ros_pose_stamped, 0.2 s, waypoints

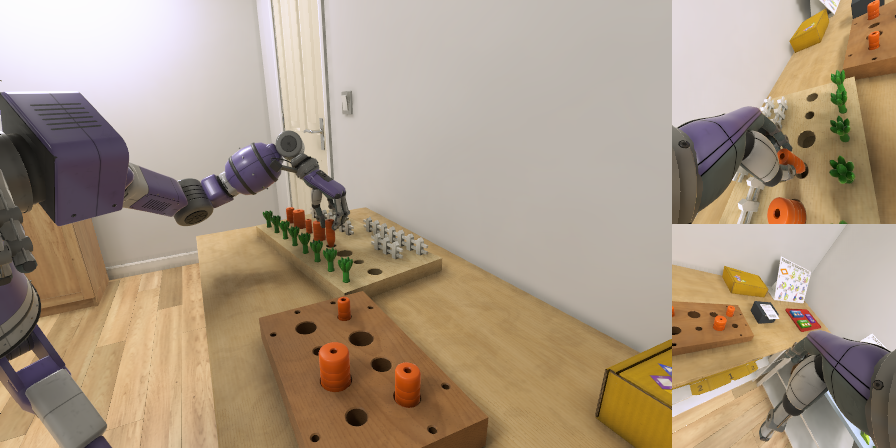R 355 16 282, 0 0 -100, 100 0 0, 96, tips 15 -12 123, 21 106 124, 4 106 125, -13 107 122. L 277 653 95, 0 0 -100, -99 -17 0, 17, tips 15 -30 124, 23 -63 125, 6 -61 125, -10 -40 62. Base. Camera 781 -59 391, -53 78 -32, 84 55 -5
right_pose: {position: {x: 0.3549, y: 0.0161, z: 0.2823}, orientation: {x: 0.707, y: 0.707, z: 0.000, w: 0.001}}
right_gripper: {position: 0.0960}
right_thumb: {thumb_x: 0.0149, thumb_y: -0.0120, thumb_z: 0.1231}
right_index: {index_x: 0.0211, index_y: 0.1056, index_z: 0.1242}
right_middle: {middle_x: 0.0039, middle_y: 0.1063, middle_z: 0.1253}
right_ring: {ring_x: -0.0125, ring_y: 0.1067, ring_z: 0.1216}
left_pose: {position: {x: 0.2765, y: 0.6526, z: 0.0951}, orientation: {x: -0.764, y: 0.645, z: -0.002, w: 0.000}}
left_gripper: {position: 0.0172}
left_thumb: {thumb_x: 0.0149, thumb_y: -0.0297, thumb_z: 0.1239}
left_index: {index_x: 0.0235, index_y: -0.0625, index_z: 0.1249}
left_middle: {middle_x: 0.0061, middle_y: -0.0613, middle_z: 0.1250}
left_ring: {ring_x: -0.0099, ring_y: -0.0403, ring_z: 0.0618}
base: {forward: 0.0000, left: 0.0000, turn_left: 0.000}

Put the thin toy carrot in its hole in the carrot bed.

right_pose: {position: {x: 0.3549, y: 0.0160, z: 0.2823}, orientation: {x: 0.707, y: 0.707, z: 0.000, w: 0.001}}
left_pose: {position: {x: 0.2864, y: 0.6389, z: 0.1422}, orientation: {x: -0.764, y: 0.645, z: -0.002, w: 0.000}}
left_gripper: {position: 0.0024}
left_thumb: {thumb_x: 0.0156, thumb_y: -0.0384, thumb_z: 0.1218}
left_index: {index_x: 0.0228, index_y: -0.0589, index_z: 0.1238}
left_middle: {middle_x: 0.0061, middle_y: -0.0574, middle_z: 0.1236}
left_ring: {ring_x: -0.0099, ring_y: -0.0403, ring_z: 0.0588}
base: {forward: -0.0001, left: -0.0001, turn_left: 0.000}
